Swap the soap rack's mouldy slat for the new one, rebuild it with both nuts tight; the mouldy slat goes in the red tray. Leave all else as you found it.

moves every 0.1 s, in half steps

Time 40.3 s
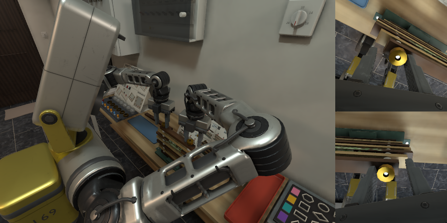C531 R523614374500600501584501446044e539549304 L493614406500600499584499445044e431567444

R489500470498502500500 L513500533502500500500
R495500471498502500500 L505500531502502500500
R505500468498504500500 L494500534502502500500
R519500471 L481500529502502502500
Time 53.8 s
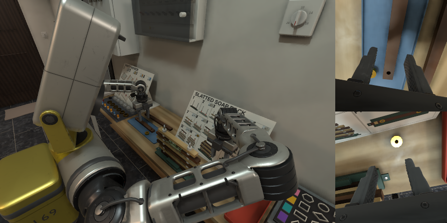C531 R550632372501600500565500424044e544562301 L462643465500600500584500555044e391583451

R430408508500498502500e480448497 L544422418500550500500
R425410510e480450501 L552428408500560500500
R425410510e477452504 L553428406500566500500
R428416508e476456508 L551428405500570500500
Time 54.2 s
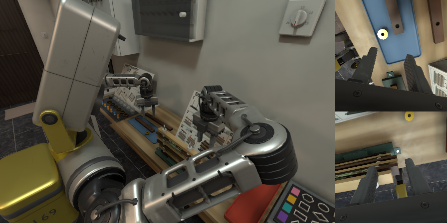C531 R534612373500600500566500425044e540551301 L473627445500600501599500511044e400576451

R432428509e476460510 L551426405498572500500
R442460506 L553426404498574500500
R452498506 L553428404500572500500
R471542505 L553428406500568500500e579456475
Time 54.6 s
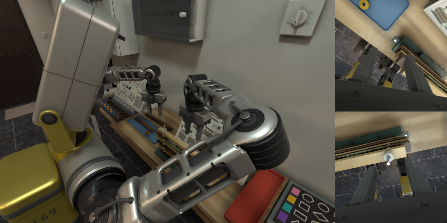C531 R522607375500600500566500425044e536545304 L485611424500600500591500458044e415569449

R485572504 L550432407500562500500
R496572499 L545458416500550500500
R500556500 L538492431500536500500
R500532500 L526540454498526500500
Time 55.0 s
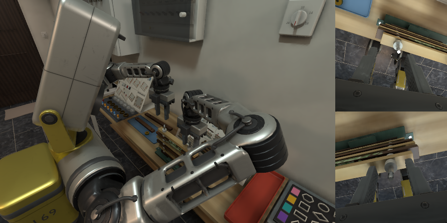C531 R521620375500600500566500425044e539550306 L494605407500600501571500430044e430562443

R500514500500500500469 L515576474498520500500
L506580489500512500500
L501562496
L500538500
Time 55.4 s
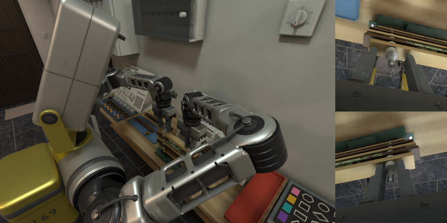C531 R521621375500600500566500425019e539551307 L495619405500600501565500424044e434570443

L500516502498498500470
hold
L500500500500500500500
hold
hold
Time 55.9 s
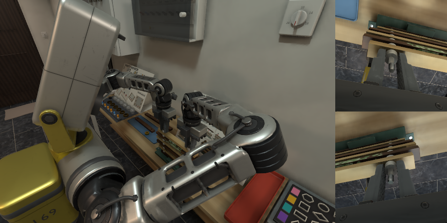C531 R521621375500600500566500425019e539551307 L495621405500600500566500425019e434571444

L500500500500500500494
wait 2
R500490500 L500490500e498488498
R500480500 L500478500
R500468500e491482494 L500466500
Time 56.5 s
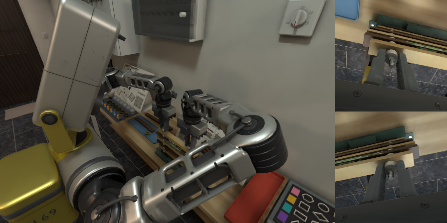C531 R521618375500600500566500425019e539550306 L495618405500600500566500425019e433569443

R500460500 L500460500
R500456500 L500456500
R502454498 L500456502
R511442496 L492458511
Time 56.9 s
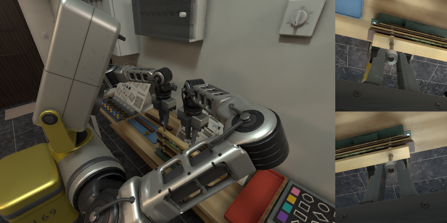C531 R522608375500600500566500425019e537547305 L495609406500600500566500424019e433565442

R526436490 L484464524
R554462481 L470492546
R580500471e514514464 L458524566
R595542466e521530461 L450550581
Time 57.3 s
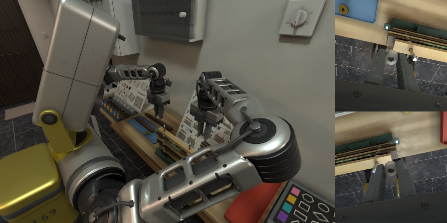C531 R535603370499600500566501425019e538547299 L487609417500600500566500425019e424566446

R595570466e524542464 L445562584
R576598470e527550474 L451580575
R552616479e525552486 L461596562
R530628489e520552499 L472610544
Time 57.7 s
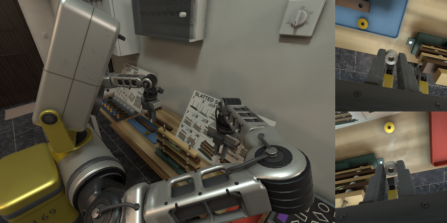C531 R550625364499600500566500425019e543557293 L478628432500600500566500425019e409576451

R515632494e519554509 L481616529
R506632499e515552517 L489618514
R502624500e513550520 L495614505
R500600500e509544520 L497590504
